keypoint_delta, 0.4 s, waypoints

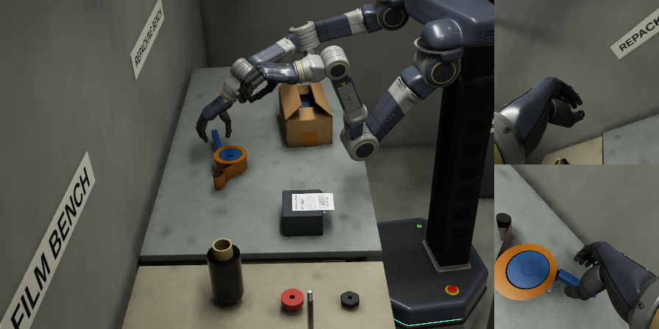R -180 1032 1718, 0 100 0, -98 0 -20, 58, tips 15 11 125, 21 83 125, 4 83 125, -13 84 122, -28 86 109. L -51 735 1420, -68 72 -8, 72 69 5, 10, tips 15 -34 125, 21 -59 125, 4 -59 126, -12 -60 122, -28 -62 109. Base. Camera 1113, -4 56 83, 100 8 0

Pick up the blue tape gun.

R501521500496499498505499501t500502500i500498500m500498500r500498500l500498500 L500500500503504500496497500t500500500i500500500m500500501r500500500l500500500 B500500500
